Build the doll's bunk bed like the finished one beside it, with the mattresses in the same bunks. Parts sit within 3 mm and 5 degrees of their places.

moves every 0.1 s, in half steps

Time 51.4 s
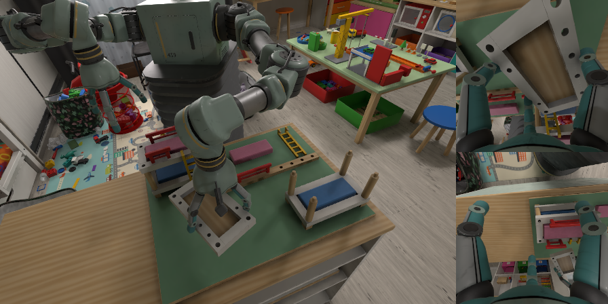C544 R412585394500600500597500474142t500418647i571541647m429541647e352539428 L487615330500600500427500432118t500586644i544464649m455464650e530565386

L636454507500442500500m508518500
L638458508500442500500
L638458508500442500500
L638458508500440500500i491519499
L638460508501440498500
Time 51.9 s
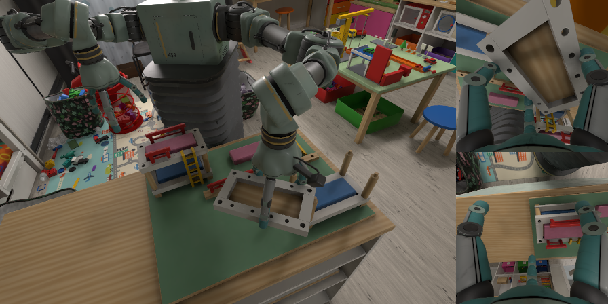C544 R412585394500600500597500474142t500418647i571541647m429541647e351539428 L518605331500600500465500406118t500586644i544464649m455464650e550560393

L638460508501440498500i491520499m508519499
L638460508501442498500
L638462508500442500500
L638472508500442500500t501475507i493520500m506519500e523466520
L626508508498446499500t501476507i495519500m504518500e523486517
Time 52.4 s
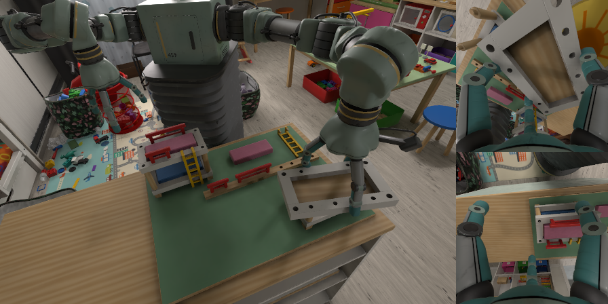C544 R412585394500600500597500474142t500418647i571541647m429541647e351539428 L550596332500600501511501401118t500587644i544465649m455465649e560554400

L608544507498454499500t501477507i496518500m503517500
L570568507498468499500t501477507i497518500
L537570504t501477507m502516500
L510548503t501477507i497517500
hold
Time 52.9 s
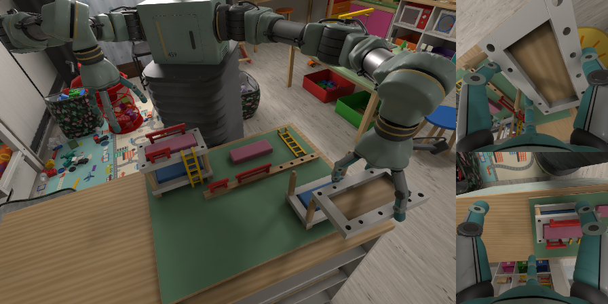C544 R412585394500600500597500474142t500418647i571541647m429541647e351539428 L565608332500600500533500406118t500588643i545465649m455466649e564559403

hold
Lt501477507i498517500m501516500
hold
hold
hold
L489500533t501477507i499517500m500515500
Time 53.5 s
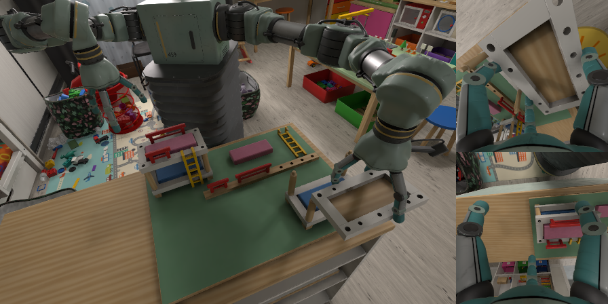C544 R412585394500600500597500474142t500418647i571541647m429541647e351539428 L565609332500600500533500406118t500588643i545466649m454466649e564559403

L477500563501500503500
L470500591t501477507i500516500m499515500
L466500602502500505500t501477508
L466500598t501477508
L470500584t501477508i500517500m498515500
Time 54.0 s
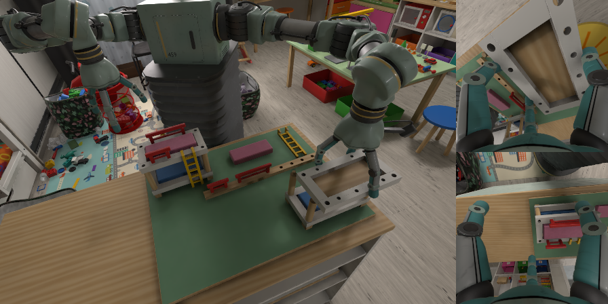C544 R412585394500600500597500474142t500418647i571541647m429541647e351539428 L559609350498600500533501406119t500589643i545466649m454467649e578562417

L480500553501500503500t501475508i497518500m501517500
L488502525t501473508i495519500m503518500
L496510507t501472509i495520500
L498518503t501472509
L501522503t501472508
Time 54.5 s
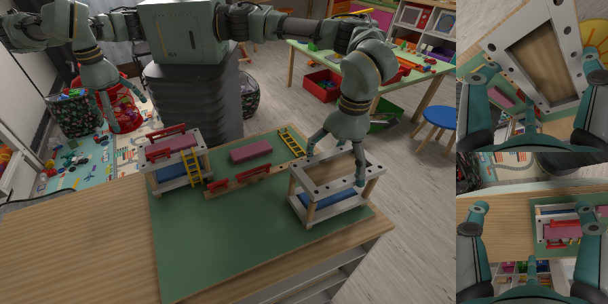C544 R412585394500600500597500474142t500418647i571541647m429541647e351539428 L557611356497600501533502406118t500589643i544467650m454467650e581562422

L498520503t501472508
L499518506t500471505i483512495m519512495
Lt500475501i488504496m514504496
Lt500473500i489505496m512504496
Lt500475500i496505498m504505498
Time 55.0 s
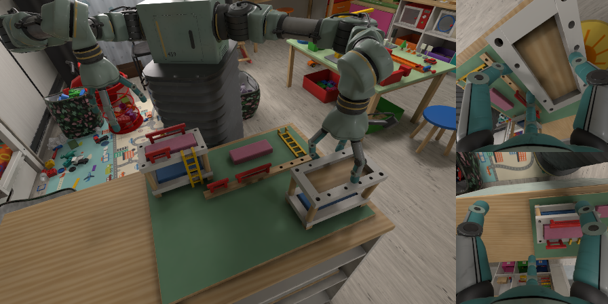C544 R412585394500600500597500474142t500418647i571541647m429541647e352539428 L557611356498600497533498406087t500571646i534476647m466476647e582563423

Lt500480500i499505499m501505499
Lt500485501i502504500m498503500
L499512506t500488501i503503500m497503500
L499502506t500489501i503503500m496502500
L500490504t500490501i503503500
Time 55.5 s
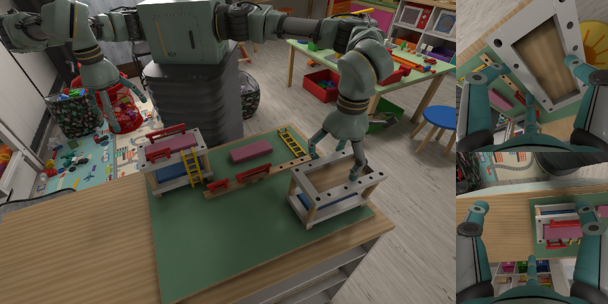C544 R412585394500600500597500474142t500418647i571541647m429541647e352539428 L557611356498600497533498406086t500564646i536474647m464475646e582563423

L498482503i503503500m497502500
L496480503i510496500m490496500
Lt500508500i518490500m483491500
Lt500513500i519489500m482490500
hold
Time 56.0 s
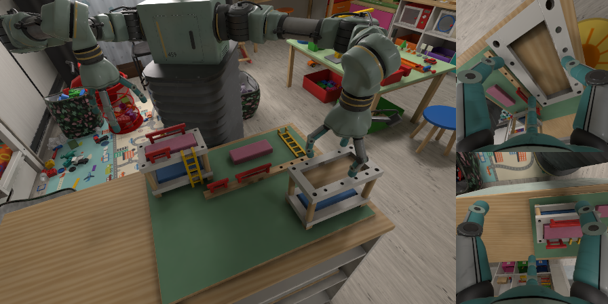C544 R412585394500600500597500474142t500418647i571541647m429541647e351539428 L557608356497600501533502406108t500563647i553469647m447469647e581561422

hold
Li502499500
Lt500499500
Lt500499500
hold
L497500505t500503500i502499500m497498500
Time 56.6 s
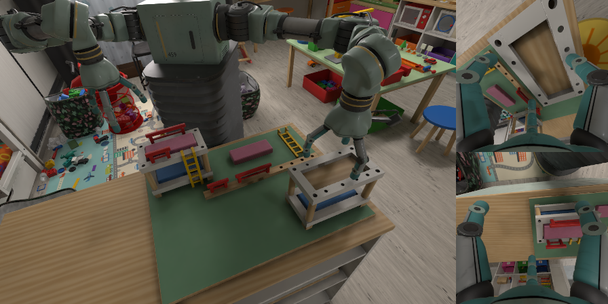C544 R412585394500600500597500474142t500418647i571541647m429541647e351539428 L557608356497600501533502406120t500568647i559465647m442466647e581561422

L480498519t500511500i509495500m490494500
L456492538t500519497i516491497m484490497
L425486561501500498500t500523492i520489491m480488491
L402482578t500523487i522488486m478487486
L389484589499500497500t500521485i520489486m480489486
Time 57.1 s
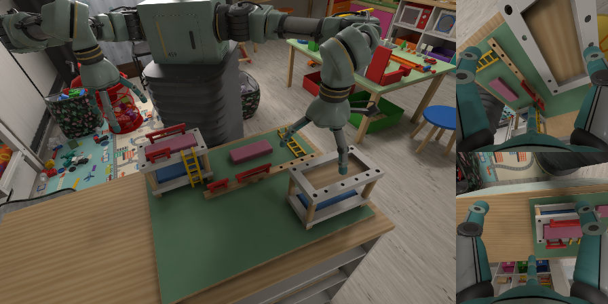C544 R412585394500600500597500474142t500418647i571541647m429541647e351539428 L546605365498600501533501406142t500595639i581453640m419453639e583561424

L384490594i513492490
L384506594501500498500t500506494
L387524593501500498500
L396556584m499499499
L412584572
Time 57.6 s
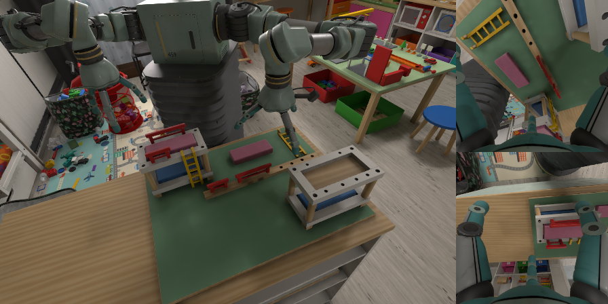C544 R412585394500600500597500474142t500418647i571541647m429541647e351539428 L521608384500600500533500406142t500608628i594445630m406446630e580564420

L432610556500500500500
L453626540
L472618526
L486598513
L494560506
